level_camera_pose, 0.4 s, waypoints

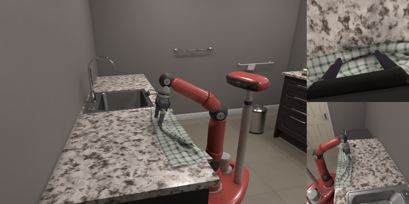R 13 446 987, -21 98 -3, -17 -1 98, 100. Camera 1415, -1 33 94, 100 3 0
R503611497479598497483499598100

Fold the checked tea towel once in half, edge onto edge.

R501620491488599498482499598100
